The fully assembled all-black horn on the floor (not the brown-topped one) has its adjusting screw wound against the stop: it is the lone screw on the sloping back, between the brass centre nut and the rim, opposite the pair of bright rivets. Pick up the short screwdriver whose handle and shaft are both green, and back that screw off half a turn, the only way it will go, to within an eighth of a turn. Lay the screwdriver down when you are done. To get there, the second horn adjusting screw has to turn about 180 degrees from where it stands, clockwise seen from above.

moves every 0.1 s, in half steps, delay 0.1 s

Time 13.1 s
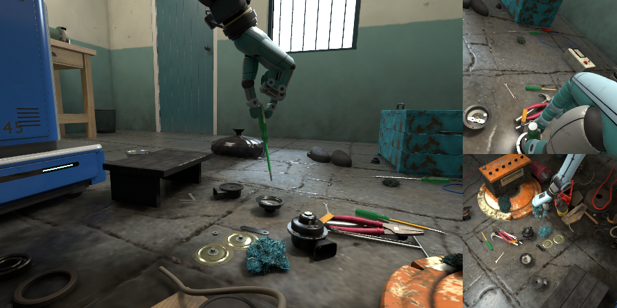C509 R520500389493597521595500531001t519543648i520570649m508554575r488551567l474550560e449349380

R608548485546504514500e502676471
R598552488543504511500t504522492e489694483
R580552491535504508500
R562546494528504506500
R543536494519504504500
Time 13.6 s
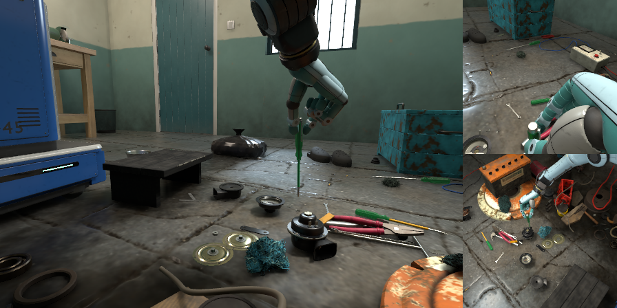C509 R539509387485586548596500530001t519543648i520570649m508554575r488551567l474550560e448385376

R529524497513502501500
R516514498
hold
hold
hold
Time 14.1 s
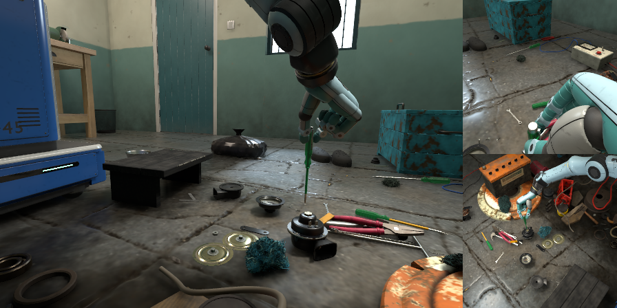C509 R543512387485583553596499529001t520543648i520570649m508554575r488551567l474550560e446399376

R500500500500502500500
R499504503
R497510503502500499500
R493518505503500497500
R491526505
